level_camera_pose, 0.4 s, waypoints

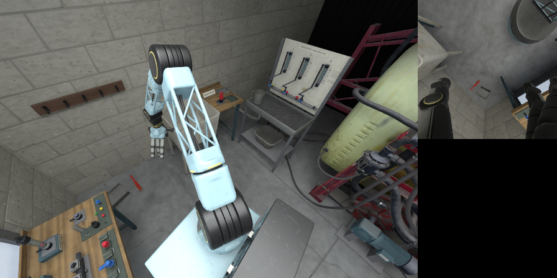R -323 859 740, 0 100 0, -8 0 -100, 152, tips 0 -93 176, 30 124 157, 0 90 178, -30 124 157. Base. Head -50 48. Camera 1186, 0 74 68, 100 0 0
R419715435500600500492500400152t500500500i500500500m500500500r500500500 B500500500 E500500

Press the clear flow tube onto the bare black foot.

R413714430500600500496500400152 B500500481
